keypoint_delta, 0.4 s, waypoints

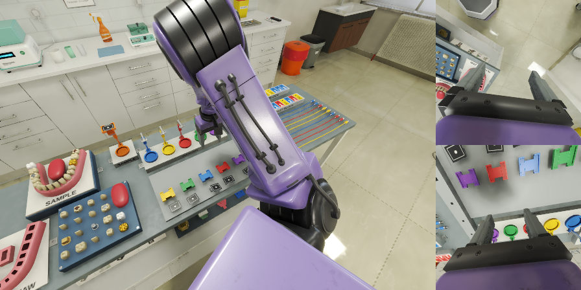R -30 527 497, -2 100 3, -86 0 -51, 64. L -533 308 -235, 0 100 0, -61 0 -80, 94. Base. Head -53 48. Camera 650, 0 75 66, 100 0 0

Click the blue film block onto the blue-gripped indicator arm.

R480570399505501492505501492 L500500500 B500500500
